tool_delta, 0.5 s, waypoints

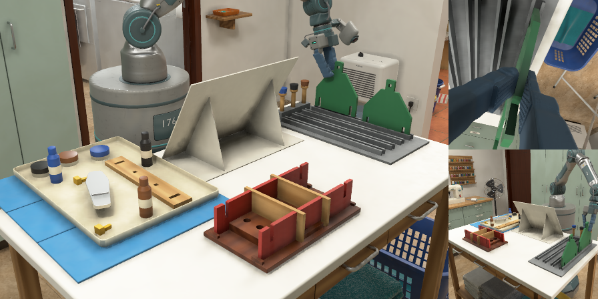R 371 504 1742, 23 94 -25, 73 0 69, 8. Base. Camera 1513, 0 41 91, 100 1 0

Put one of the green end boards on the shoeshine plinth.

R451473409500500500492 B500500500
